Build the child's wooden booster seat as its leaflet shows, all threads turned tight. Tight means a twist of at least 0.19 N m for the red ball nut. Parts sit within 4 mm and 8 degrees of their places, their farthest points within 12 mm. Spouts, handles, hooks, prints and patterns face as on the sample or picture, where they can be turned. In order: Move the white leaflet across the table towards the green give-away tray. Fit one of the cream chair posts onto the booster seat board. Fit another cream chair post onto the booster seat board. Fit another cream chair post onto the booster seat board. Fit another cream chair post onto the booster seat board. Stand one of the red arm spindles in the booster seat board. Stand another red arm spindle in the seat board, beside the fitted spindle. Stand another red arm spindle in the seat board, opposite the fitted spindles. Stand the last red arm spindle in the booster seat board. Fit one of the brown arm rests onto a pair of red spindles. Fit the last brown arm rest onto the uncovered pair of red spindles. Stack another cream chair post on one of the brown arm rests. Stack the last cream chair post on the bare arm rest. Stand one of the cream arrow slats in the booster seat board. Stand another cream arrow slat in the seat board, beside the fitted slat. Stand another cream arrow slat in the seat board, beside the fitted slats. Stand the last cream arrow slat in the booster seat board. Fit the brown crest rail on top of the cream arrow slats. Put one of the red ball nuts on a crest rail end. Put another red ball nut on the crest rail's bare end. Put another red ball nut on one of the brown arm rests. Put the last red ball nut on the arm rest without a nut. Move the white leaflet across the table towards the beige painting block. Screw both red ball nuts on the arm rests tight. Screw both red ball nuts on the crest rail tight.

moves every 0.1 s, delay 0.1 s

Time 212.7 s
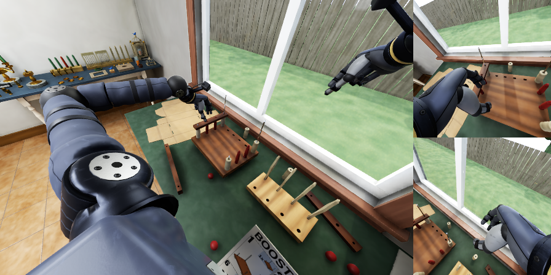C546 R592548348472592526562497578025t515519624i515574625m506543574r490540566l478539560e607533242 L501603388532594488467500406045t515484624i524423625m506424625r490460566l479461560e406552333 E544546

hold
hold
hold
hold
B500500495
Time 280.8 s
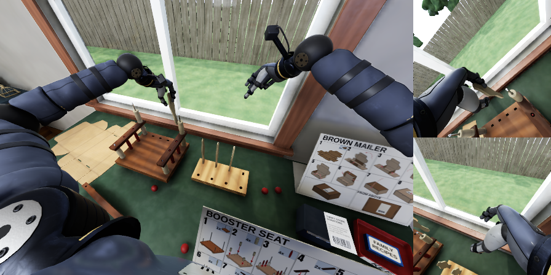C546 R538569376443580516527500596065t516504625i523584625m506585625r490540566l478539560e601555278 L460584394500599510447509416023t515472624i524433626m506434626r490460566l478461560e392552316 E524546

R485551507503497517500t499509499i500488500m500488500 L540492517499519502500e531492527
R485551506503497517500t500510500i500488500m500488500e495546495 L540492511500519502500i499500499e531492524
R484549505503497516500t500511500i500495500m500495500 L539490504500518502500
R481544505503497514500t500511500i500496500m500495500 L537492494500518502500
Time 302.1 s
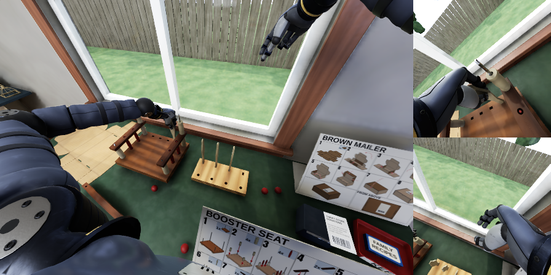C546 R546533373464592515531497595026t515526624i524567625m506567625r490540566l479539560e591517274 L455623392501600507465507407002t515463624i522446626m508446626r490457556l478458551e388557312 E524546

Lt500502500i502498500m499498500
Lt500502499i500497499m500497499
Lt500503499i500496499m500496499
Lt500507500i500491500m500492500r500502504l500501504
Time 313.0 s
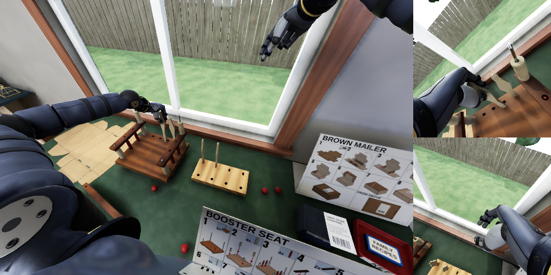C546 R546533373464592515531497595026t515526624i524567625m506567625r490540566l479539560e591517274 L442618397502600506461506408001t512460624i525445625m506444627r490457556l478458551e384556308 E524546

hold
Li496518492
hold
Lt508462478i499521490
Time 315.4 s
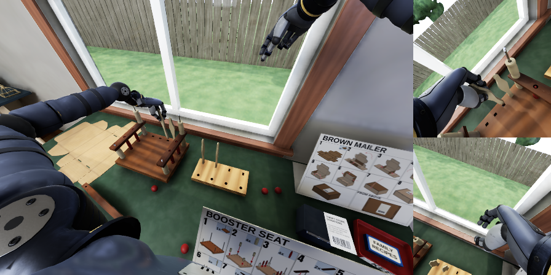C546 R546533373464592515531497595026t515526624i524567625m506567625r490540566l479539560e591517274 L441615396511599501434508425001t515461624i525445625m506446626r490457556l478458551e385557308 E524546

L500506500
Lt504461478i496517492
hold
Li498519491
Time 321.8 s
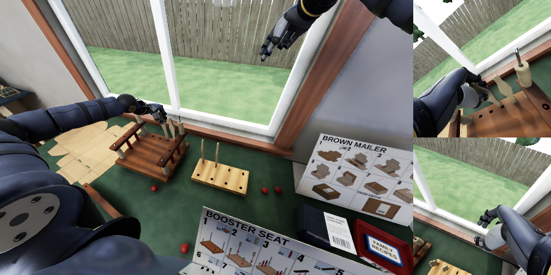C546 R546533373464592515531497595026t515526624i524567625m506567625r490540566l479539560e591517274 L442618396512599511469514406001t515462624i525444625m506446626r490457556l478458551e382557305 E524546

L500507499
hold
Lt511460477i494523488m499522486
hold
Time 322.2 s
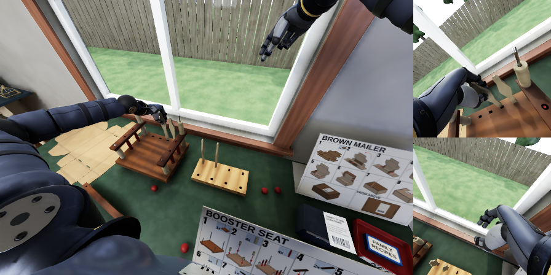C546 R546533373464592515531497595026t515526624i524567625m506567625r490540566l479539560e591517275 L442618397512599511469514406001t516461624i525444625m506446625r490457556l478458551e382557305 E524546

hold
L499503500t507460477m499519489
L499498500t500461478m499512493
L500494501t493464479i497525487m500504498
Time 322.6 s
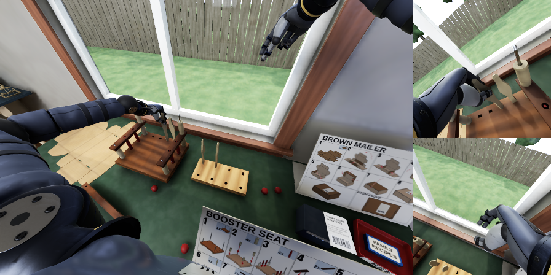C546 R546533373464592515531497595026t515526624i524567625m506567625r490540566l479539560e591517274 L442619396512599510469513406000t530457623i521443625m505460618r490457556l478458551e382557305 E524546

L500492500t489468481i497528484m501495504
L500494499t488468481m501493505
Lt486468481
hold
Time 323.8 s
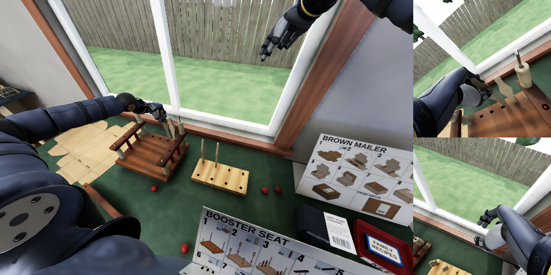C546 R546533373464592515531497595026t515526624i524567625m506567625r490540566l479539560e591517274 L442616396512599510469513406000t532458622i523439626m505460618r490457556l478458551e382557304 E524546

hold
Lm500500501
Lt498499500
Li499502499
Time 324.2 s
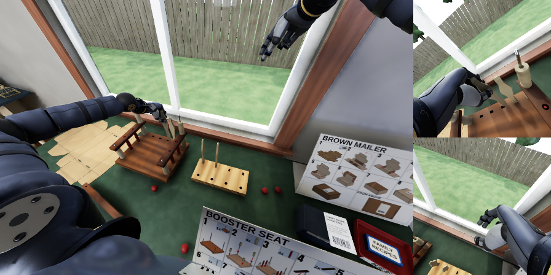C546 R546533373464592515531497595026t515526624i524567625m506567625r490540566l479539560e591517274 L442616396512599510469513406000t532458622i523439626m505459618r490457556l478458551e382557304 E524546

Lt498498500
hold
Lm501499500
Lt498498499
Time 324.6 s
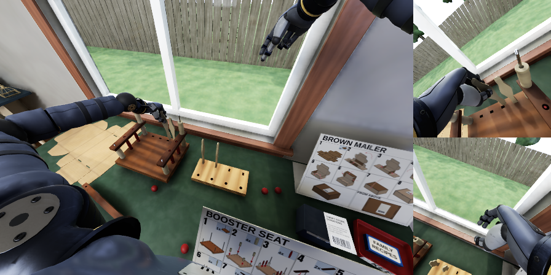C546 R546533373464592515531497595026t515526624i524567625m506567625r490540566l479539560e591517274 L442616396512599510469513406000t531458623i522439626m505459619r490457556l478458551e382557304 E524546

L500500500500501500500
L500500500500504500500
L499501501500507501500t498497499i500502499
L499501501501510501500
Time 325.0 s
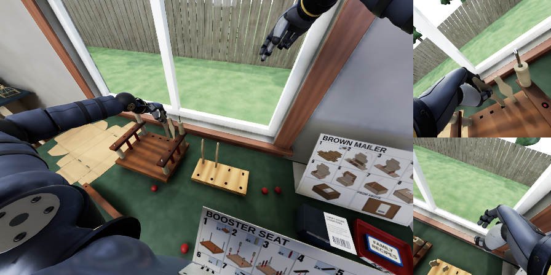C546 R546533373464592515531497595026t515526624i524567625m506567625r490540566l479539560e591517274 L441617396512599509464513408000t531458622i522439625m505459618r490457556l478458551e382557305 E524546

L498500501501513500500
L498500501501514500500t498496499i500502500
L498500501501513501500t498495498
L498500501501513501500
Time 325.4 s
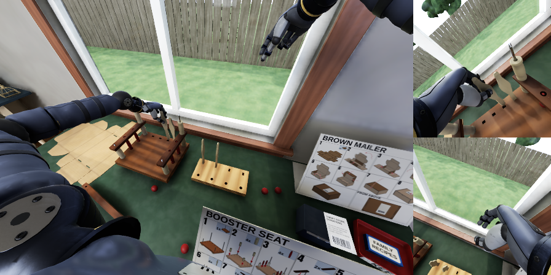C546 R546533373464592515531497595026t515526624i524567625m506567625r490540566l479539560e591517274 L441617397513599508446514417000t531457622i523439626m505459618r490457556l478458551e383557305 E524546

L498501501501514501500t497495498
L499501501501514501500i499503499
L499500501501514500500i499504499
L498500501501513500500t497495498
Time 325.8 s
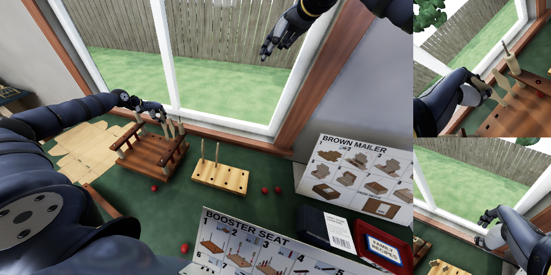C546 R546533373464592515531497595026t515526624i524567625m506567625r490540566l479539560e591517274 L440617397514599507430515430000t531456621i523439626m505459618r490457556l478458551e384558308 E524546

L498500501501511500500
L499500501500509501500
L500500501500506501500t497494498m499500500
L500500500i500504499
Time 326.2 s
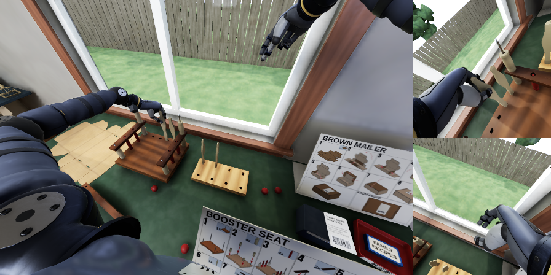C546 R546533373464592515531497595026t515526624i524567625m506567625r490540566l479539560e591517274 L439617398514599505421515440000t531456621i522439626m505459618r490457556l478458551e386559309 E524546

hold
Lt488500501i501504499m501488507r500503507l501502506
Lt487499501i500506498m501491506r500503509l501503508
Lt490493498i499509497m502496502r500502505l501502504
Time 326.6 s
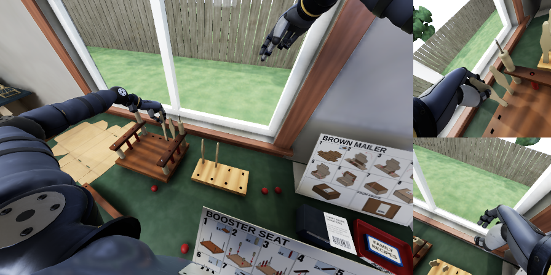C546 R546533373464592515531497595026t515526624i524567625m506567625r490540566l479539560e591517274 L439617398514599505421515441000t522458623i524439626m505451623r490460561l479460556e386559310 E524546

L500500499501499499500t499493497i499507498m501504497r500499498l500499498
L499501499502499499500t502496499i499504499m500502499r500500497l501499497
L499501498502499499500t500498499r500500497l501499498
L499500499502499498500t499499500r500499498l500499498
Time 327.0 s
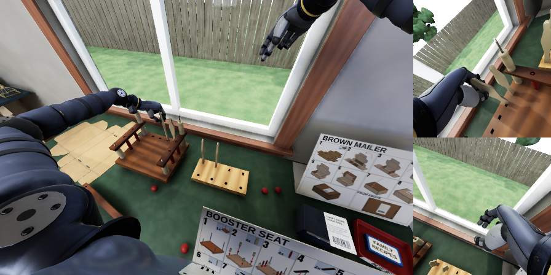C546 R546533373464592515531497595026t515526624i524567625m506567625r490540566l479539560e591517274 L439618398515599507421516440000t519458623i524439626m506453622r490459560l479460554e386559309 E524546

L499500499502499498500t498500500i500504499m500498501
L499502499i500503499m501497502r500499500l499500500
L500505499501500500500l500501501
L500506500t499500500r500500502l501501502
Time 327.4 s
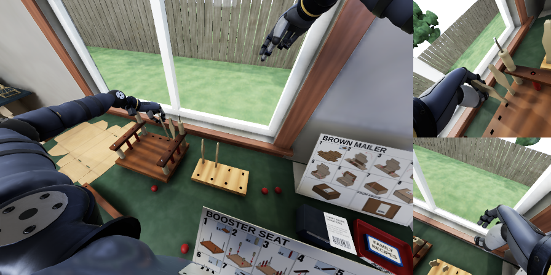C546 R546533373464592515531497595026t515526624i524567625m506567625r490540566l479539560e591517274 L439618397517598510423519440000t518459623i524440626m506452623r490458559l478459553e385559308 E524546

L500507500t499501500m500498501r500501502
L501505500t499501500m500498501r500501502l501500502
L501503500t499501500i500501500r500501502l500500502
Lt499500500i500502500r500500502
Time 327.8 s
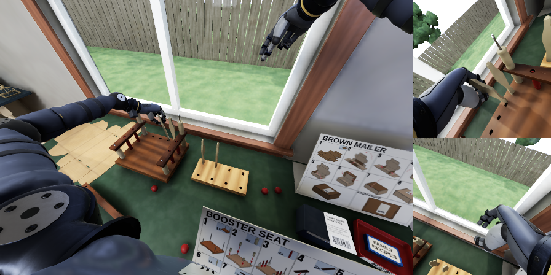C546 R546533373464592515531497595026t515526624i524567625m506567625r490540566l479539560e591517274 L439621397517598510422519440001t517461624i524441625m506450624r490459561l479460556e385560308 E524546

Lt500498500
hold
Lt501497499i499502499m500501500r500500499l500500499
Lt501496499i499503499
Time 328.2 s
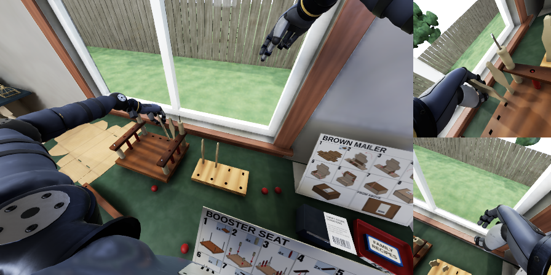C546 R546533373464592515531497595026t515526624i524567625m506567625r490540566l479539560e591517274 L439621397517598510422519440000t516461624i524441626m506449625r490459563l479460557e385560308 E524546

Lr500500498
Lm500502499l501500499
hold
Lt501496499
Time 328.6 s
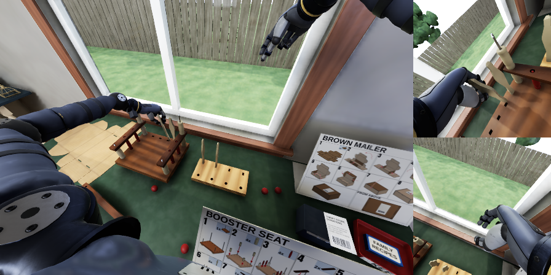C546 R546533373464592515531497595026t515526624i524567625m506567625r490540566l479539560e591517274 L439621397517598510422519440000t517460624i523442625m506450624r490459561l479460555e385560308 E524546

Lt502495498r499499499l500500499
Lr499499498l500499499
hold
L500499500500499500500i499504499l500500499
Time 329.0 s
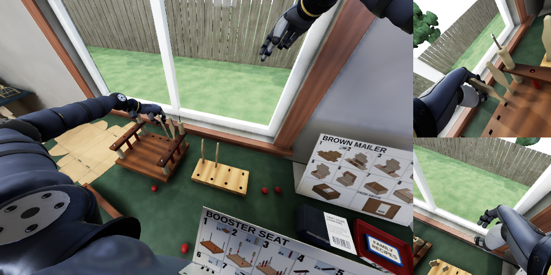C546 R546533373464592515531497595026t515526624i524567625m506567625r490540566l479539560e591517274 L439621397517598510422519440000t517460624i524441625m506451624r490458559l479459554e385560308 E524546

L500496500500496500500
L500496499499492500500
L500498499498489501500
L500499499498487501500t502495499l501499499
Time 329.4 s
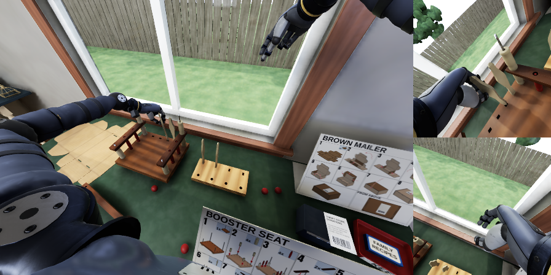C546 R546533373464592515531497595026t515526624i524567625m506567625r490540566l479539560e591517274 L439620397515598510429518432000t517460623i523441626m506451624r490458559l478460553e384559307 E524546

L500499499499486501500r500499499
L500500499499485501500t502494498
L500499499498485501500i499505498
L500499499498485501500m500502499r500500499
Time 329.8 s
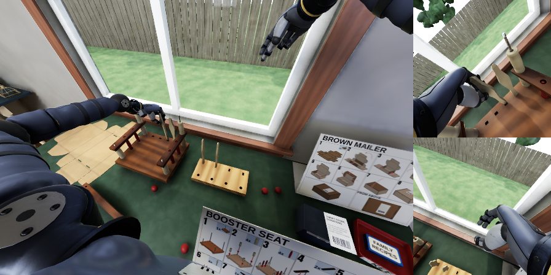C546 R546533373464592515531497595026t515526624i524567625m506567625r490540566l479539560e591517274 L439620397512599511444516419000t518459624i523441626m506451624r490458558l479459553e382558305 E524546

L500499499498485501500t502494498l500500499
L500500499498485501500
L500500500498485501500t502493498
L500499500499485501500r500499499
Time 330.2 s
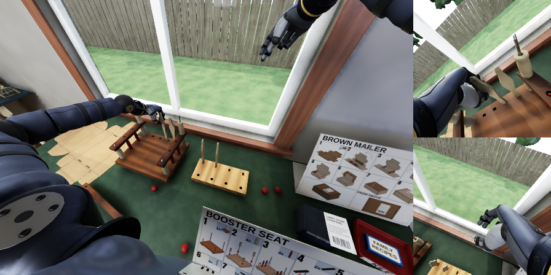C546 R546533373464592515531497595026t515526624i524567625m506567625r490540566l479539560e591517274 L438620397508599510463512408000t518459624i523441625m507452624r490458557l478459552e382557304 E524546

L500499499499486501500
L500500499498486501500
L500500500498485501500i499506498
L500500500499487501500e503498506
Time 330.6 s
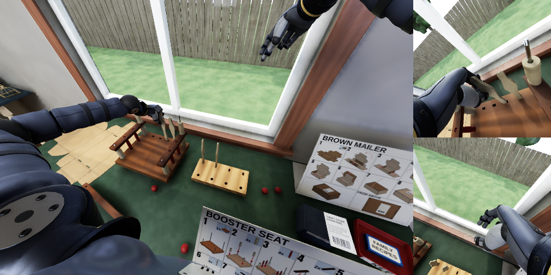C546 R546533373464592515531497595026t515526624i524567625m506567625r490540566l479539560e591517274 L438620397504599509484510402000t518459624i523441625m507452624r490457557l478459552e383558306 E524546

L500499500499491501500
L500499500499494500500
hold
hold
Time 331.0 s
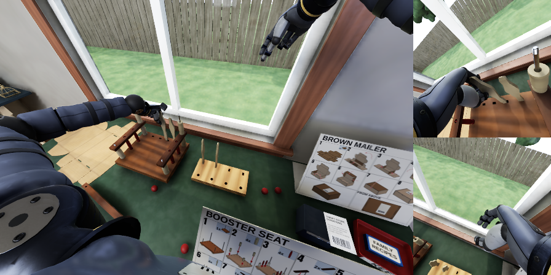C546 R546533373464592515531497595026t515526624i524567625m506567625r490540566l479539560e591517274 L438620397502600508497509400000t518459624i523441625m507452624r490457557l478459552e384557307 E524546

hold
L500500499500501500500
L500500499501502500500
L500500499501503499500
L500501499501503499500
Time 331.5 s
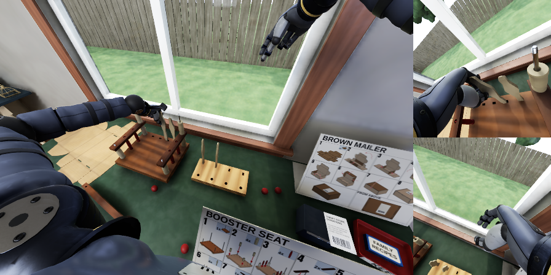C546 R546533373464592515531497595026t515526624i524567625m506567625r490540566l479539560e591517274 L438620396502600509496509401000t518459624i523441625m507452624r490457557l478459552e384557307 E524546

L500501499501503499500
L500500499501503499500
L500500500501502499500
L500500500501502499500
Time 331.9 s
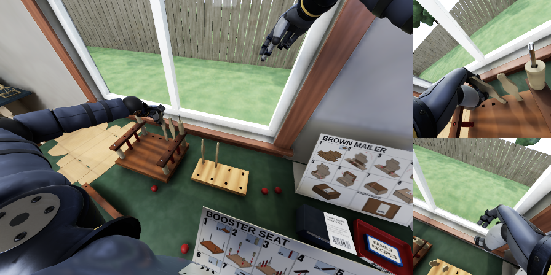C546 R546533373464592515531497595026t515526624i524567625m506567625r490540566l479539560e591517274 L438620396504599510491511401000t518459624i523441625m507452624r490457557l478459552e383557306 E524546

hold
hold
hold
L500502500500501499500
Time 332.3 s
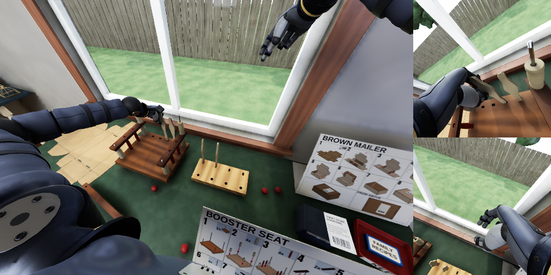C546 R546533373464592515531497595026t515526624i524567625m506567625r490540566l479539560e591517274 L438620396506599511489511401000t518459624i523441625m507452624r490457557l478459552e383557305 E524546

L500504500
L499505500
L500504500
hold
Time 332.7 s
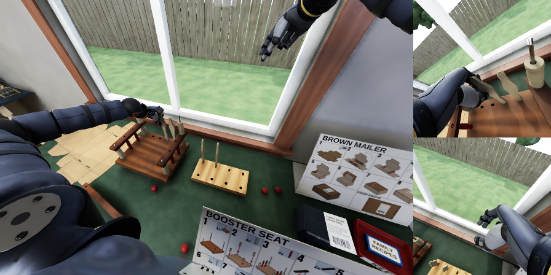C546 R546533373464592515531497595026t515526624i524567625m506567625r490540566l479539560e591517274 L438622396507599511489512401000t518459624i523441625m507452624r490457557l478459552e383557305 E524546

hold
hold
L500504500
L500507500
L500508499
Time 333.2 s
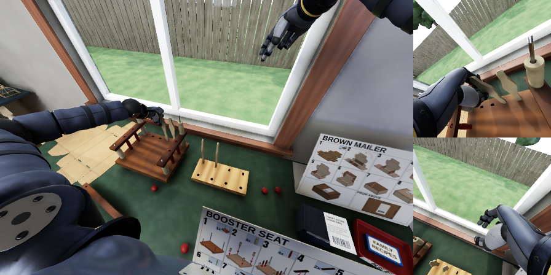C546 R546533373464592515531497595026t515526624i524567625m506567625r490540566l479539560e591517274 L438623396507599511489512401000t518459624i523441625m507452624r490457557l478459552e383558306 E524546

L501508499
L501507500
L500506500
hold
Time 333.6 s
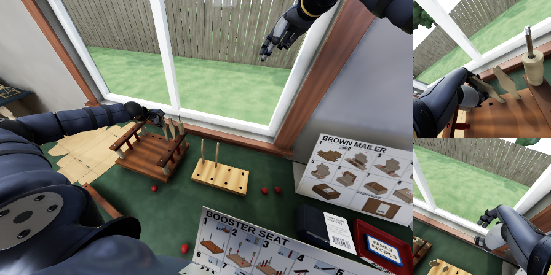C546 R546533373464592515531497595026t515526624i524567625m506567625r490540566l479539560e591517274 L438626396507599511489512401000t518459624i523441625m507452624r490457557l478459552e383558306 E524546

L500503499
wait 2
L500501500t501495498i500504499r500500499l500500499
L500500500t500498500i500502500m500501500l500500499
L499500500t500501500i500499500m500499500r500500501l500500501
L498500500t500502500i499498500m500498500r500500501l500500501
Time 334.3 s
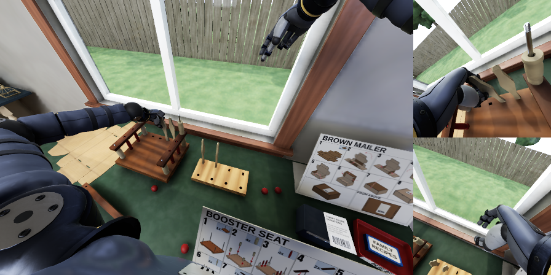C546 R546533373464592515531497595026t515526624i524567625m506567625r490540566l479539560e591517274 L438626396507599511489512401000t518459624i524440626m507451624r490457556l478459551e383558306 E524546

Lt500503500i499497500m500496500
Lt500505500i500496500m500495500
Lt499511501i500491500m500484501r500502503l500500501
Lt498511500i501494499r500501504l501502505
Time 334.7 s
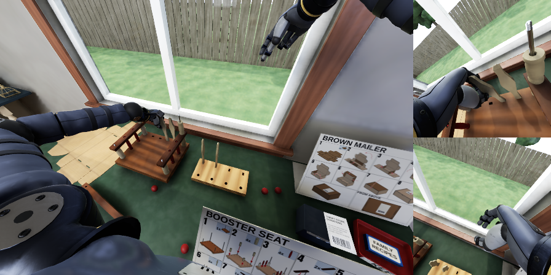C546 R546533373464592515531497595026t515526624i524567625m506567625r490540566l479539560e591517274 L437626396507599511489512401007t518463624i523436626m507447624r490457557l478459552e383558306 E524546

Lt498508500i500498499m500489501r500500504l501501504
Lr500500504
L500498500t499502500i500501500m500498500l500500502
L500489500
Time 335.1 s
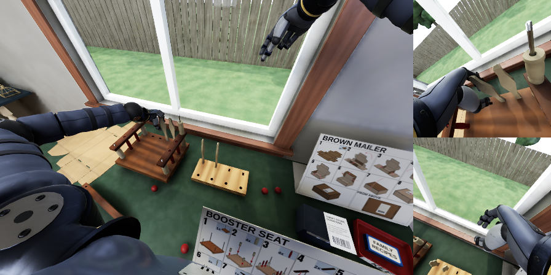C546 R546533373464592515531497595026t515526624i524567625m506567625r490540566l479539560e591517274 L437626396506599511489512401025t516473624i523433625m507434625r490458562l478460556e383558306 E524546

L500478500r500500502l500500502
L501467499
L501459499500501500500t500499500i500501500m500501500r500501502l501501502
L500455500500503500500t500496500l501501501
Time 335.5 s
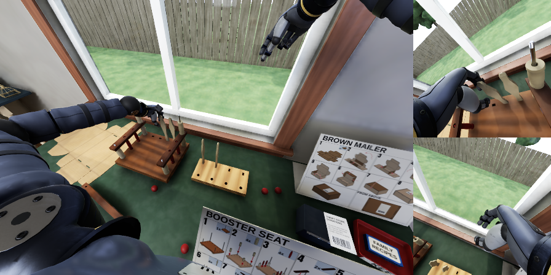C546 R546533373464592515531497595026t515526624i524567625m506567625r490540566l479539560e591517274 L437617396507599511489512401026t515474624i523433625m507433625r490459564l478460558e382557304 E524546

L500455500500506500500t500499500r500501501
L503461496500512501500t500497500i500501500m500501500
L507469491500517501500t500501500
L515483482500518501500
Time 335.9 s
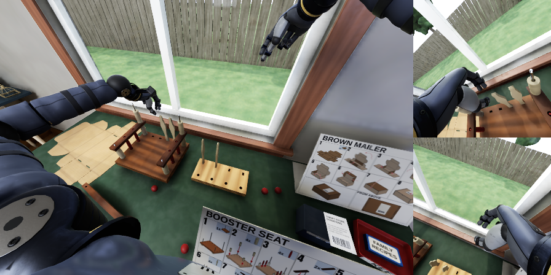C546 R546533373464592515531497595026t515526624i524567625m506567625r490540566l479539560e591517274 L438599395507599510478512403023t515471624i523434625m507434625r490460566l479461559e381554302 E524546

L522496474500518501500
L525502470500519501500
L526503468500519501500
L527503469500519500500
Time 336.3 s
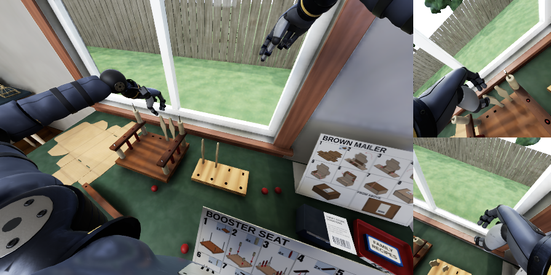C546 R546533373464592515531497595026t515526624i524567625m506567625r490540566l479539560e591517274 L448595383508599508449511415023t515472624i523434625m507434625r490460566l479461559e378554298 E524546

L526503471500519500500
L527504473500518501500
L529504475500518501500
L531503478499519501500
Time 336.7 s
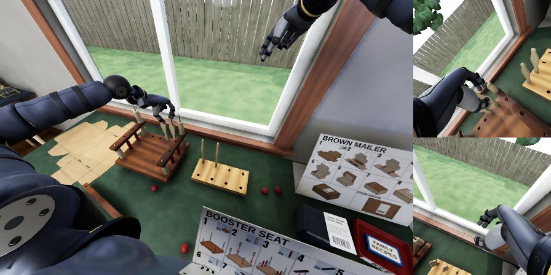C546 R546533373464592515531497595026t515526624i524567625m506567625r490540566l479539560e591517274 L458596372509599507429511430023t515472624i523434625m507434625r490460566l479461559e378554298 E524546

L533503480499519501500
Re500500500 L534503483500519501500e512500519
L535503486500519500500
L537502489500518500500
